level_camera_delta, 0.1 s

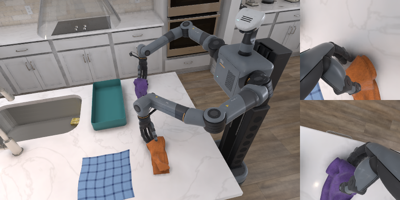R -119 849 1251, -17 69 -71, 15 73 67, 59, tips 17 9 123, 27 84 125, 6 85 124, -16 84 121. L -23 854 652, 37 68 -63, 34 -73 -59, 62, tips 17 -8 123, 27 -84 125, 6 -90 123, -16 -84 121. Base. Camera 899, -3 66 75, 100 5 0

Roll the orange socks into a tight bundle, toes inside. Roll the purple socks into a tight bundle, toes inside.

R501484500515499496499t500501500i500501500m500499500r500501500 L500484501513500507498t500499500i500500500m500503501r499499500 B500500500
